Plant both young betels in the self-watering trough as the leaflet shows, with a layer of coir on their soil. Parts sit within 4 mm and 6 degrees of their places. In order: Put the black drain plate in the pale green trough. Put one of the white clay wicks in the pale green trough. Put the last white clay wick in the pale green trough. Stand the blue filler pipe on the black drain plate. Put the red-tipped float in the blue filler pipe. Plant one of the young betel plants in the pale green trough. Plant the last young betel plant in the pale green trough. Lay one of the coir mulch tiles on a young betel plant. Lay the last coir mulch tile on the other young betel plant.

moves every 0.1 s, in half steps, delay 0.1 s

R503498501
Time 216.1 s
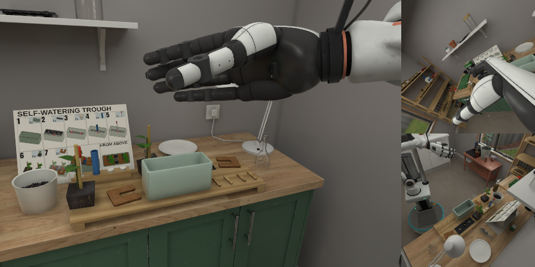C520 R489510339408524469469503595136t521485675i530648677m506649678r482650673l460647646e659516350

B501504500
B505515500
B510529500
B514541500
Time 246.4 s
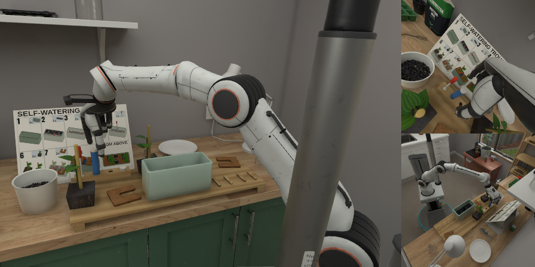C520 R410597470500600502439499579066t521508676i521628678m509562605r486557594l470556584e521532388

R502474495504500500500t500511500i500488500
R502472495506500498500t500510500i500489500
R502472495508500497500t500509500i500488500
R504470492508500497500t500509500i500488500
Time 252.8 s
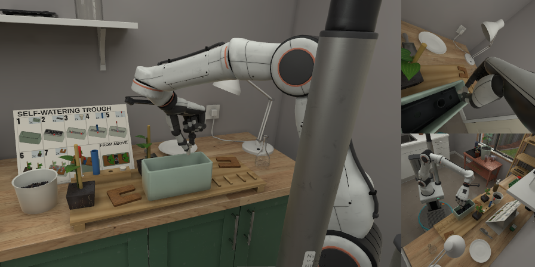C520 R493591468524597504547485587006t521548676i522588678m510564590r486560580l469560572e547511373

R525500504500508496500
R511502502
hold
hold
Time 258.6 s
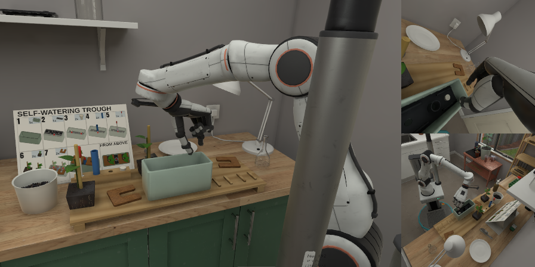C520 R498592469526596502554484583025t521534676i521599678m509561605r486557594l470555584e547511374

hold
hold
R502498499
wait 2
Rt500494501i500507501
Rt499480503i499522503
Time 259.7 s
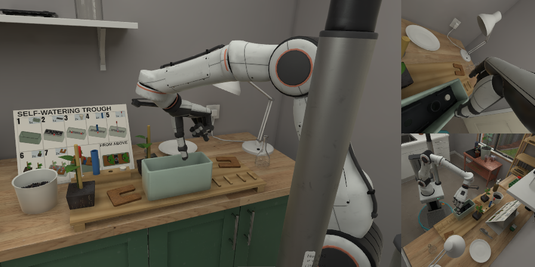C520 R499593469526596502554484583086t521495678i521642678m509562605r486557594l470555584e547512374

Rt500494499
Ri500501500
hold
hold
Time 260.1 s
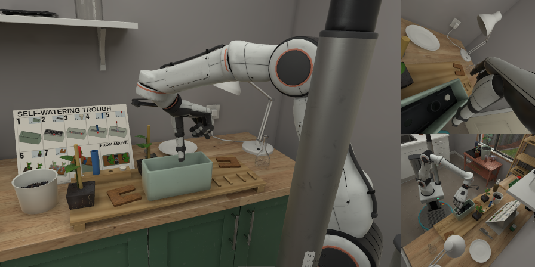C520 R499593469526596502554484583100t521484675i521649676m509562605r486557594l470555584e547512374

hold
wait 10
R496496495500494500500t500509502i500489502
R490494489500490500500t500514502i500483502
R481490484500488500500t500514501i500484501
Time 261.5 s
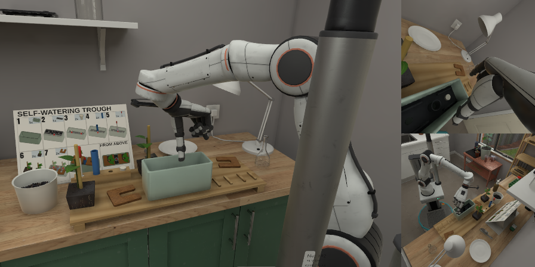C520 R498592468526596503551484584091t521489676i521641678m509562605r486557594l470555585e547511374

R473488480500484500500i500489500
R465488475500478500500i500489500
R460488472499474498500i500488500
R451486471497468499500t500486498i500489500
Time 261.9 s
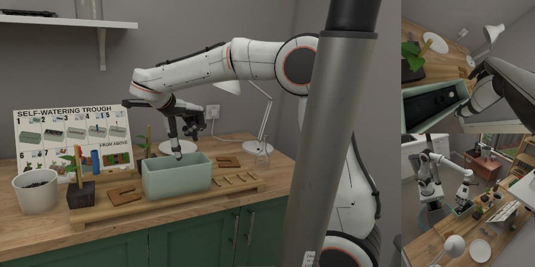C520 R491590464527596506539483591070t522501678i521623678m509562605r486557594l470555585e548510371

R443486472497466499500i500489493
R440490475497468499500i500488486
R436494477497466499500i502488480
R435496481497466497500i502490486
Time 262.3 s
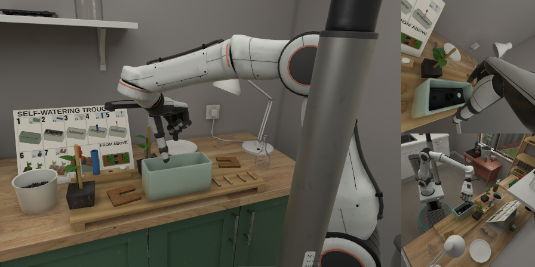C520 R477588459527596511515484598074t522488676i522606667m509562605r486557594l470555585e548510368

R435498486495468498500i502490493
R435502490495468498500t500505501i500500501
R435502492497468497500t500520503i501494497m500500497r500501497l500501498
R436504494497470497500t500504500i501496499m500500501r500500501l500501500
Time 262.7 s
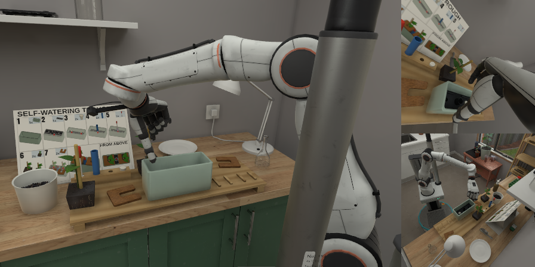C520 R463588456528595515489487599067t522492677i524597658m509562605r486557594l470555584e545511368

R433506497497470497500t500504499r500500501l500500501
R432510501497470497500t500503498i500499501
R438512506497470497500t500508499
R443518513497468499500t500509499
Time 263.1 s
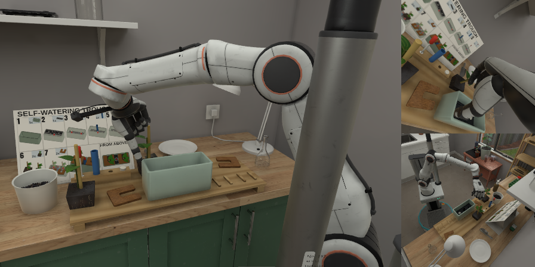C520 R447590456529594519466491594054t522502677i525593656m509562606r486557594l469555585e538514370

R446526520498466501500t500509500
R455534529496468501500t500509500
R462538535494470502500t500509500
R473542542495472504500t500510498
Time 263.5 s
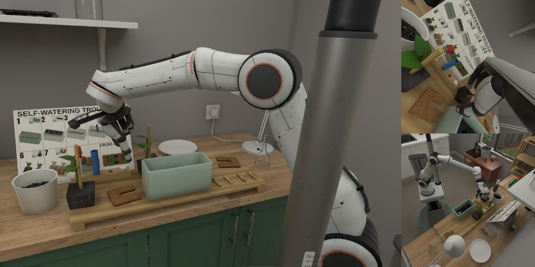C520 R436596461526594523444495583043t522513677i524593656m509562606r486557594l469555585e533517374

R483544547496474506500t500512491
R495544549496478508500t501515481
R500542547496482508500t501513481
R505538543496484506500t501509488
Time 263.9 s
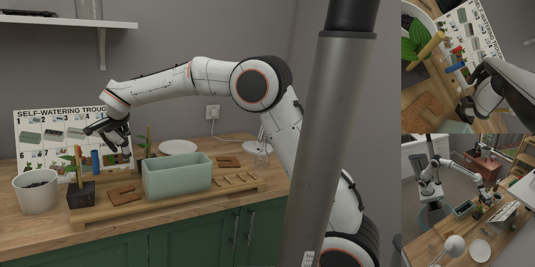C520 R431606471520595524430496571025t523531663i524593656m509562606r486557594l469555585e530521380

R507532536496488506500t501507496
R508524529498492505500t499499503i500496498m500500499r500500499l501500499
R508516521500496504500t500506500i502488495m500500496r500500496l501501497
R507510512499498503500t501502498i500498500m499500500r500500499l501500500
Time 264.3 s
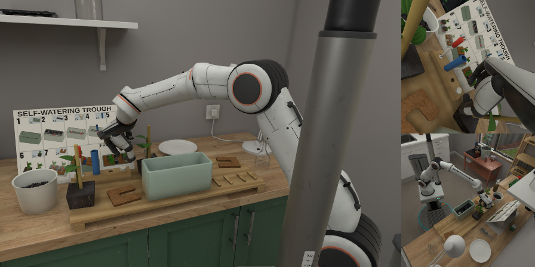C520 R432613478516596523424497565018t523537657i525590655m509561605r486557593l470555584e530523385

R505506507499498503500t501504497i499505502r500500501l500500501
Rt501500499
hold
hold
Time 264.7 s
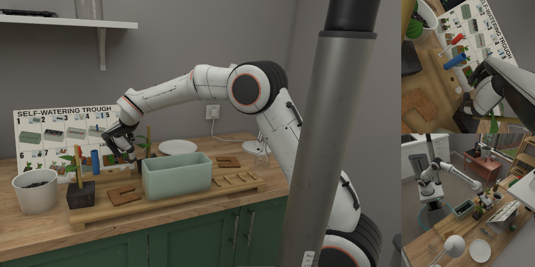C520 R432615480515596523424496564015t524541654i524593656m508561605r486557594l470556584e530524387

hold
R502512499
R502526499
R504534499
R504532499
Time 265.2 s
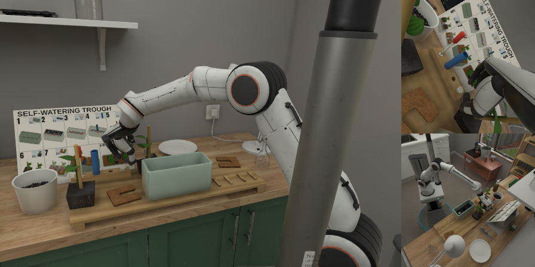C520 R432618480515596523424496565015t524541655i524593656m508561605r486557594l470556584e530525387

R504526499
R504518499
R501506497
R501500497
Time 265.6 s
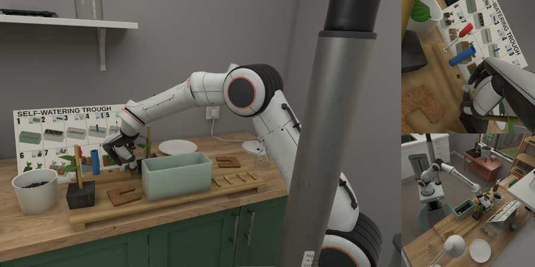C520 R432624480515596523424496564015t524541655i524593656m508561605r486557594l470556584e528526388

hold
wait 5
Rt500507500i500495500
hold
hold
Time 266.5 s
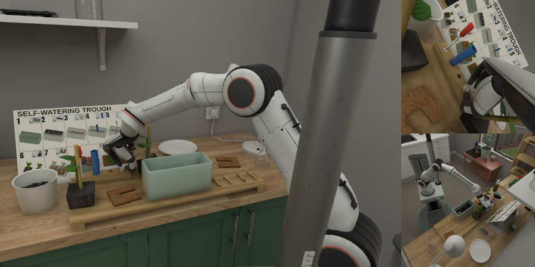C520 R432624480514596523424496565011t524544655i524591657m508561605r486557594l470556584e528526388

Ri501495500m500501500
Ri501495500
R501496497t500501500i501495500
Rt500498500i500499500
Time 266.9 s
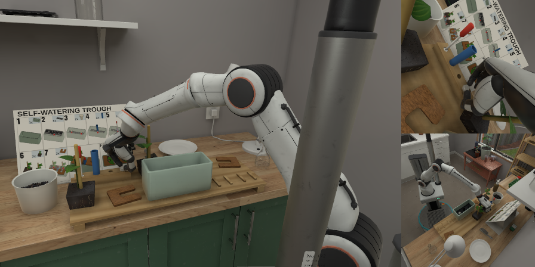C520 R432624480514596523424496565005t524547655i525586657m508562605r486557594l470556584e528526388

Rt500500499i500498498r500500499l501500499
R504498499t500501499i500497498m500500496r500500496l501500496
Rt500502499
Rt500502499i500497499m500500495r500500496l501501496
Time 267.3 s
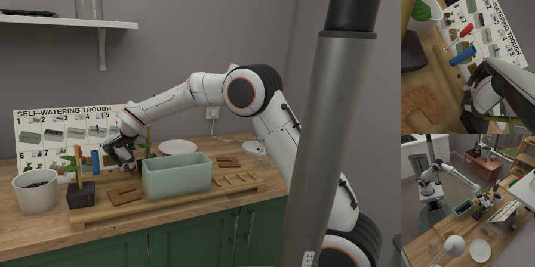C520 R432624480514596523424496565005t524547654i526585656m508562604r486557592l470556583e528526388

Rt501504499i501496499m500500496r500500496l501501496
Rm500500496r500501496
Ri501495498m500500496r500501496l500501497
R501486497m500500496r500501496l500501497
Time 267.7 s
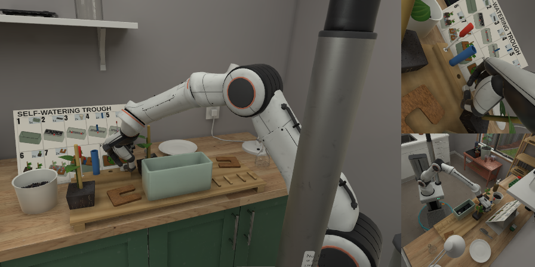C520 R432624480514596523424496565005t525548654i526585657m509562597r486557586l470557578e528526388

R501466497t500505499i500494498m501500496r500501496l500501497
R501444497t500505498m501500496r499501496l500501497
R497432497m500501496r499501497
R482424492t501506497r499502498l500501498
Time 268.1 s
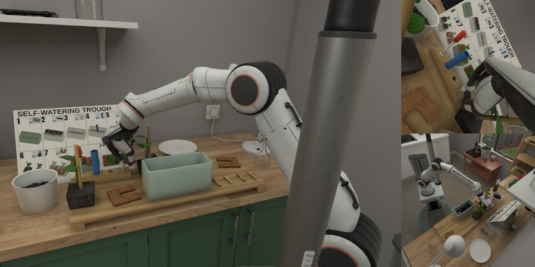C520 R432616480514596523424496565005t524547655i525584657m510562592r486558581l469558574e530524387

R460420485i501494497m500502498
R449412478t501507497r500502499
R451404476r500502499
R454418474
